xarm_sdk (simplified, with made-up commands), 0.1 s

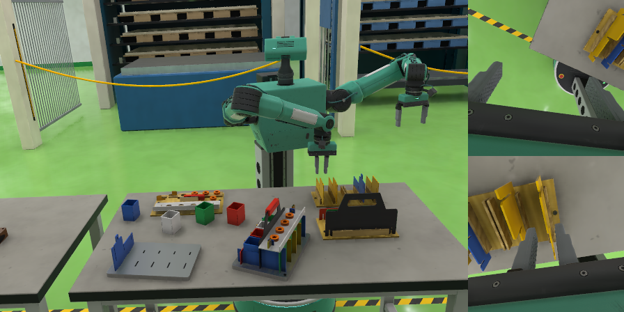R 369 37 147, 1 -1 -100, -28 -96 1, 24. L 377 439 311, 0 0 -100, 0 -100 0, 110. Base. Camera 1841 -679 815, -91 21 -34, 25 97 -5
right.set_servo_cartesian([369.4, 36.8, 147.3, 179.4, -0.7, -16.1])
right.set_gripper_position(184)
left.set_servo_cartesian([376.8, 439.0, 311.0, 179.9, 0.1, 0.0])
left.set_gripper_position(850)
base.move(0.0, 0.0, 0.0)

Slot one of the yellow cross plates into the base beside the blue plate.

right.set_servo_cartesian([369.4, 35.1, 146.6, 179.3, -0.7, -16.1])
left.set_servo_cartesian([377.0, 439.2, 310.9, 180.0, 0.0, 0.0])
